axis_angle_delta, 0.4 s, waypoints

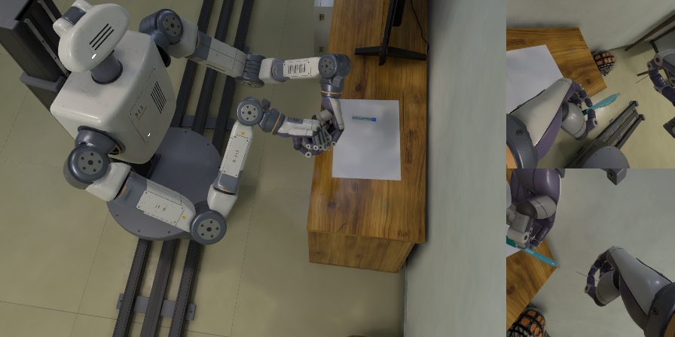R 589 35 701, 58 -41 -71, 79 51 34, 0, tips 17 41 106, 19 52 108, 7 45 62, -10 42 56, -22 41 51. L 547 121 604, -49 -76 -44, -82 23 53, 0, tips 18 -35 106, 19 -56 108, 6 -45 62, -10 -43 56, -22 -42 51. Base. Camera 757 -555 1856, -25 39 -89, 93 34 -12

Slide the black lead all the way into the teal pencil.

right position: -0.2 0.2 -0.2; rotation: 0.36 -0.66 -0.67 0.4; gripper: 0.0; thumb: 0.1 0.6 -0.3; index: 0.1 -0.6 -0.4; middle: 0.0 0.0 0.0; ring: 0.0 0.0 0.0; little: 0.1 0.0 0.1
left position: -0.1 0.0 0.1; rotation: -0.22 0.28 -0.94 0.9; gripper: 0.0; thumb: 0.0 -0.5 -0.2; index: 0.1 0.4 -0.3; middle: 0.0 0.0 0.0; ring: 0.0 0.0 0.0; little: 0.1 0.1 0.1
base: 0.0 0.0 0.0
